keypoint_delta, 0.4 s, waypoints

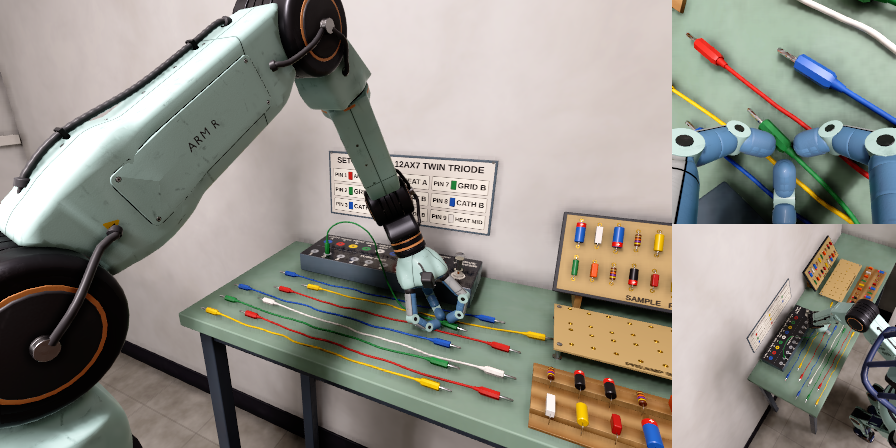R 191 422 609, 40 88 -24, -77 47 44, 17, tips 0 -16 132, 14 8 132, -14 8 132. Base. Camera 428, -1 34 94, 100 3 0

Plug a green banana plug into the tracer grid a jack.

R500504500496502503503498499t500502500i497498501m502499502
